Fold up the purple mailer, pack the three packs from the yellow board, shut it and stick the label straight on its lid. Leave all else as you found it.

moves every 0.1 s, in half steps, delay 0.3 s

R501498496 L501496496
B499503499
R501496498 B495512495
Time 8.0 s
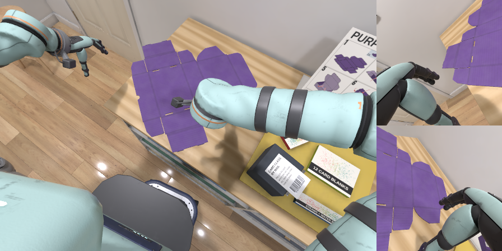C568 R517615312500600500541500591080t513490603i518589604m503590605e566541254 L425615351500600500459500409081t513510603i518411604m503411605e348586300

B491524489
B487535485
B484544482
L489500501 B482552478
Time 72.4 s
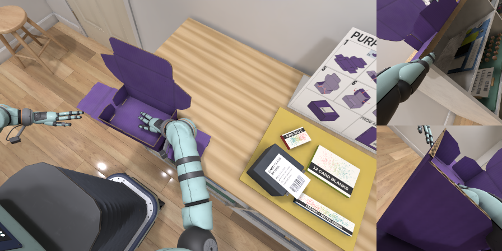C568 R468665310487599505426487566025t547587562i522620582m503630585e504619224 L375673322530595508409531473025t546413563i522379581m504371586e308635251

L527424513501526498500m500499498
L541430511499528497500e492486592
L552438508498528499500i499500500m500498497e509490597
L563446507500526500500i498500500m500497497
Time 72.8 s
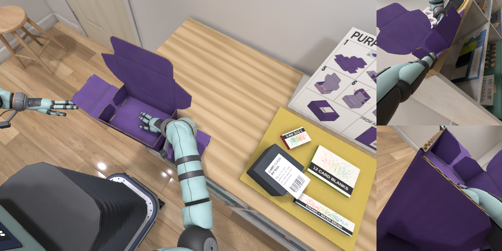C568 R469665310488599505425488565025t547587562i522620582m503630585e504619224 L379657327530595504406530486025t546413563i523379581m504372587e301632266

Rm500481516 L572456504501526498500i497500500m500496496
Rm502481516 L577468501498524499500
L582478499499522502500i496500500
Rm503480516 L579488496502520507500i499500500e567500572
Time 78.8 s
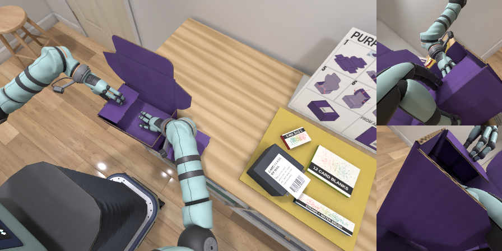C568 R468665311487599506426487566024t547587562i523620582m504629586e504619224 L433643331534593486414536536055t513496605i518428605m504427605e338632314

L501508498511510518500t500496500
L501508498507512517500t500495500i500503500m500502500
L500510500507510517500t500495500i500504500
Rm504476518 L500514500510506516500t500495499i500505499m500505499
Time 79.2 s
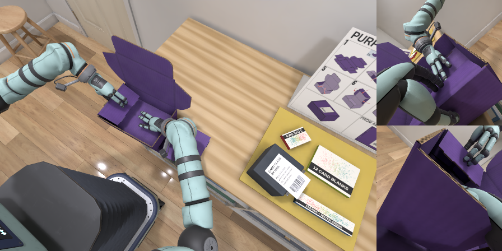C568 R469665311487599506426487566024t547587562i523620582m504629586e504619224 L434645331515599493411516543047t513491605i517432605m503430605e342626322

L498520499508502515500t500495499i500505499m500505499
L496522501t500495499i500505499m500505499e506508494
L495520503t500496500i500504500
L495518503t500496500i500504500m500503500
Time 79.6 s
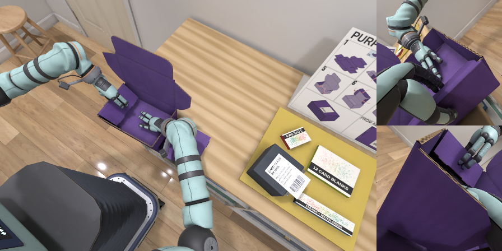C568 R468665311487599506426487566024t547587562i523620582m504629586e504619224 L433648331502600499413503549039t513486604i517436605m503433605e346622326

L495516503t500496500i500504500
L495512503i500504500m500503500
L493506502501500498500t500497500i500505500m500503500
L493500502497500495500t500496499i500505500m500503500
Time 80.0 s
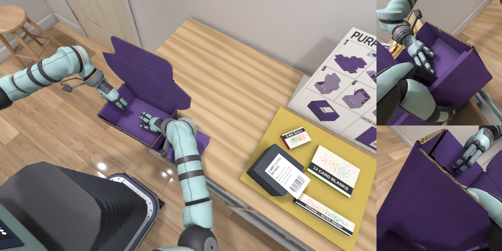C568 R468665311487599506426487566024t547587562i523620582m504629586e504619224 L432652332500600499413501549031t513481604i517439605m503437604e346624324

L492496504493500489500t500495499i500506499m500503500
Rm504477518 L490494505490500484500t500494499i500507499m500504500
L490494505493500483500t500494499i500508498m500504499
Lt500495499i500510498m500505499
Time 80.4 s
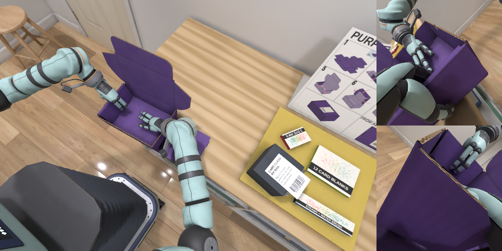C568 R469665311487599506426487566024t547587562i523620582m504629586e504619224 L431654332503600497413504549025t513477604i517441605m503440605e344625323

L495496503499500497500t500495499
Rm504476518 Li500511497m500506498
Lt501494498i500512497
Lt501494498i500513497m500507498
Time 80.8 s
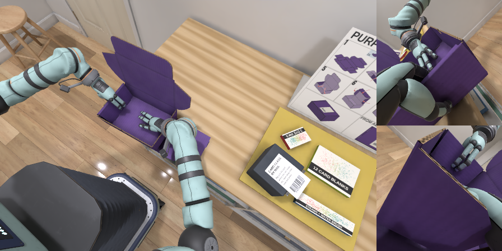C568 R469665311487599505426487566024t547587562i523620582m504629585e504619224 L430653333512599493414514548020t513472603i517440605m503440605e341627321

Lt501491497i499514497m500508498
Lt501491497i499515496m500508498
Lt501490497
Rm504476519 Lt501489496i500514496m501507498
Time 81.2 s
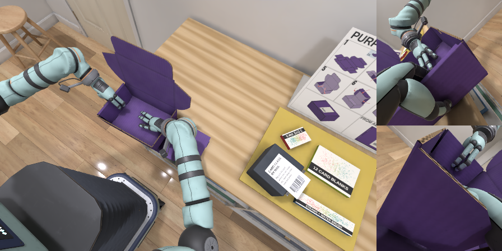C568 R469665311487599505426487566024t547587562i523620582m504629585e504619224 L430653333512599493414514548017t513471602i518442605m503441605e341627321

L497496501t501487495i500516495m501508497
Lt501486495m501508498
Lt502485494i499516495m500508498
Lt502484494i499515495m500507498
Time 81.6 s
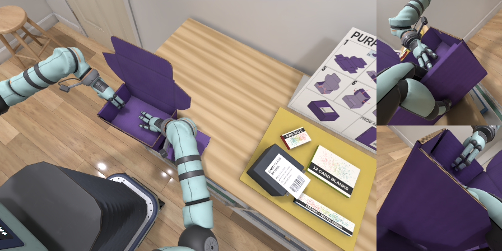C568 R469665311487599505426487566024t547587562i523620582m504629585e504619224 L430653333512599493414514548013t513470602i518445605m503444605e341627321

Lt502482493i499515495m500507498
Lt502482492i499514495m500506498
Lt502481491i499515494m500506498
Lt502479490i500516494m500507498
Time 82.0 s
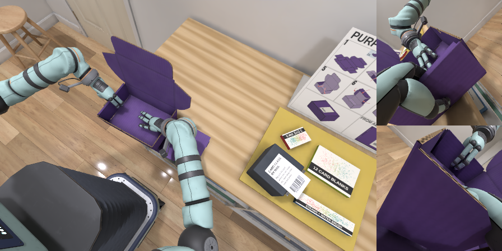C568 R468665311487599505426487566024t547587562i523620582m504629585e504619224 L430653333512599493414514548005t514467602i517450604m504449604e341627321

Lt503478489i500517493m500507498
L503494499t503476488i500518492m500508497
Lt503474487i499519492m500509497
L503496499t504473485i502520491
hold
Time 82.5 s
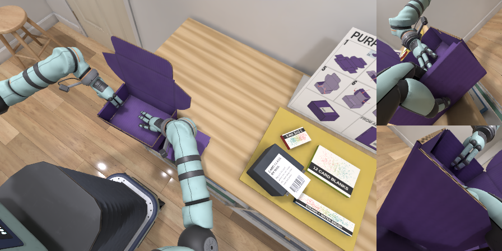C568 R468665311487599506426487566024t547587562i523620582m504629585e504619224 L430653333512599493414514548004t513467602i515451605m503450605e341627321

Lt504471484i499520490m501509496
L501496498503498497500t503473486
L499498496516496490500t503478489i500516493m501507497
L500502494526496483500t502482492i500514495m500505498
L500504494530494478500t501485494i499512496m500504498
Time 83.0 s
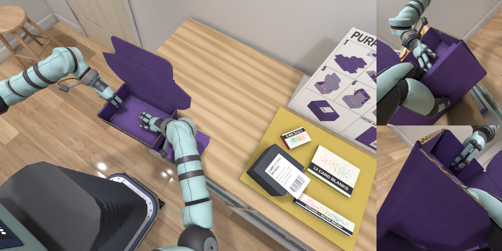C568 R468665311487599506426487566024t547587562i523620582m504629586e504619224 L430653333512599493414514548003t513467603i517452605m503451605e341627321

L498506493532494479500t501486494i498510496e479538441
L498510493531494481500t500487495i498509496m500503498
L499512496526494483500t501488496i499508497
L501514496516498490500t501489496
